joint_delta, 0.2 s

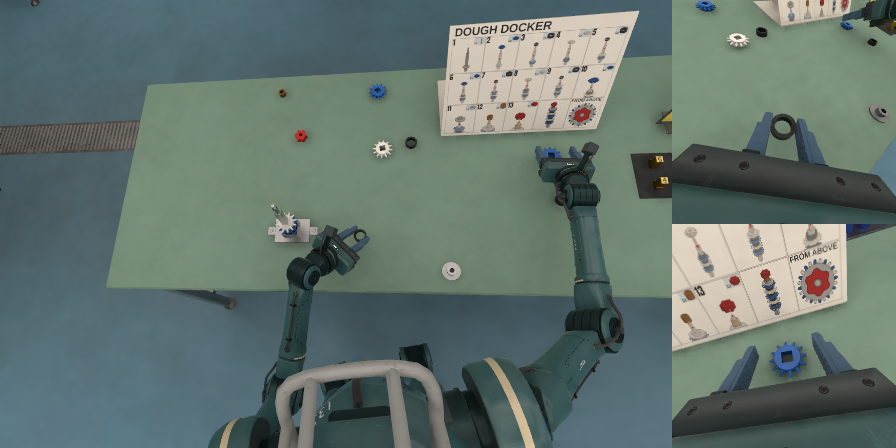R joints 20 52 -6 63 -130 31 2, 581 -630 40, 80 -26 -54, -31 -95 -1, 75. L joints 16 -3 -25 103 31 -71 151, 485 -65 64, 43 -69 -58, -85 -52 -1, 32. Torso joints 396. Base. Camera 184 -68 1074, 33 5 -94, -23 -97 -13

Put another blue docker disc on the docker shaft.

R500500500499500500500500 L507536536583521431540468 B500500500
